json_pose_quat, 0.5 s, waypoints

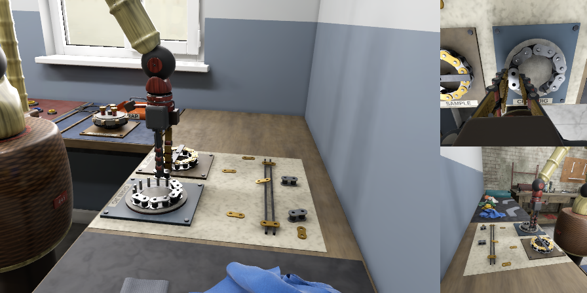R 485 48 873, 0 0 -100, 4 -100 0, 22. Base. Camera 749 -735 1261, -13 92 -37, 99 15 4
{"arm": {"position": [0.485, 0.048, 0.873], "rotation": [0.001, -1.000, -0.018, 0.000], "gripper": 0.022}, "base": [0.000, 0.000, 0.000]}

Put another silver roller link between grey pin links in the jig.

{"arm": {"position": [0.485, 0.048, 0.849], "rotation": [0.001, -1.000, -0.018, -0.001], "gripper": 0.000}}
